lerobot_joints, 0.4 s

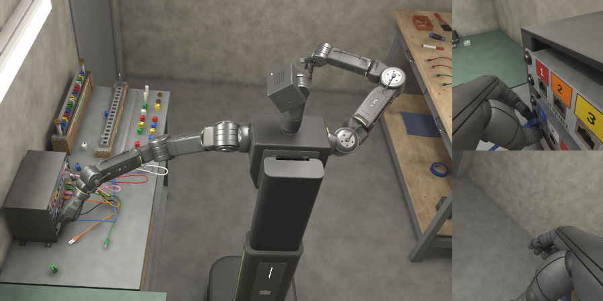R joints 126 44 -112 108 82 -69 65, 545 -159 353, 0 0 -100, 100 0 0, 81, tips 13 -10 103, 18 89 104, 3 90 105, -11 90 102, -24 88 86. L joints 34 48 120 71 -65 -44 61, -93 819 105, 2 56 -83, 99 -10 -5, 4, tips 13 -27 104, 13 -49 105, 6 -37 56, -8 -35 50, -18 -34 45. Torso joints 812. Base. Camera -1159 343 1588, 70 -7 -71, -2 -100 8
{"right_j1.pos": 126.5, "right_j2.pos": 44.3, "right_j3.pos": -112.4, "right_j4.pos": 107.9, "right_j5.pos": 82.3, "right_j6.pos": -68.6, "right_j7.pos": 65.1, "right_grip.pos": 100, "right_thumb_x.pos": 12.5, "right_thumb_y.pos": -10.3, "right_thumb_z.pos": 103.3, "right_index_x.pos": 17.8, "right_index_y.pos": 89.0, "right_index_z.pos": 104.3, "right_middle_x.pos": 3.3, "right_middle_y.pos": 89.6, "right_middle_z.pos": 105.3, "right_ring_x.pos": -10.5, "right_ring_y.pos": 89.9, "right_ring_z.pos": 102.2, "right_little_x.pos": -23.7, "right_little_y.pos": 87.8, "right_little_z.pos": 85.8, "left_j1.pos": 33.9, "left_j2.pos": 48.5, "left_j3.pos": 120.5, "left_j4.pos": 71.2, "left_j5.pos": -64.8, "left_j6.pos": -44.0, "left_j7.pos": 61.4, "left_grip.pos": 5, "left_thumb_x.pos": 12.9, "left_thumb_y.pos": -26.9, "left_thumb_z.pos": 104.3, "left_index_x.pos": 13.2, "left_index_y.pos": -49.1, "left_index_z.pos": 105.3, "left_middle_x.pos": 5.9, "left_middle_y.pos": -37.2, "left_middle_z.pos": 55.6, "left_ring_x.pos": -8.1, "left_ring_y.pos": -35.4, "left_ring_z.pos": 49.9, "left_little_x.pos": -17.7, "left_little_y.pos": -33.7, "left_little_z.pos": 45.2, "t1.pos": 812.1, "forward.pos": 0.0, "left.pos": 0.0, "turn_left.pos": 0.0}

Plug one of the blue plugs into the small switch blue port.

{"right_j1.pos": 126.5, "right_j2.pos": 44.3, "right_j3.pos": -112.4, "right_j4.pos": 107.9, "right_j5.pos": 82.3, "right_j6.pos": -68.6, "right_j7.pos": 65.2, "right_grip.pos": 100, "right_thumb_x.pos": 12.5, "right_thumb_y.pos": -10.3, "right_thumb_z.pos": 103.3, "right_index_x.pos": 17.8, "right_index_y.pos": 89.0, "right_index_z.pos": 104.3, "right_middle_x.pos": 3.3, "right_middle_y.pos": 89.6, "right_middle_z.pos": 105.3, "right_ring_x.pos": -10.6, "right_ring_y.pos": 89.9, "right_ring_z.pos": 102.2, "right_little_x.pos": -23.7, "right_little_y.pos": 87.8, "right_little_z.pos": 85.8, "left_j1.pos": 34.2, "left_j2.pos": 48.1, "left_j3.pos": 120.4, "left_j4.pos": 72.1, "left_j5.pos": -64.2, "left_j6.pos": -44.0, "left_j7.pos": 60.6, "left_grip.pos": 0, "left_thumb_x.pos": 12.6, "left_thumb_y.pos": -34.5, "left_thumb_z.pos": 102.8, "left_index_x.pos": 14.7, "left_index_y.pos": -42.6, "left_index_z.pos": 103.8, "left_middle_x.pos": 5.8, "left_middle_y.pos": -37.3, "left_middle_z.pos": 55.0, "left_ring_x.pos": -8.2, "left_ring_y.pos": -35.4, "left_ring_z.pos": 49.6, "left_little_x.pos": -17.7, "left_little_y.pos": -34.7, "left_little_z.pos": 44.2, "t1.pos": 812.0, "forward.pos": 0.1, "left.pos": -0.1, "turn_left.pos": 0.0}
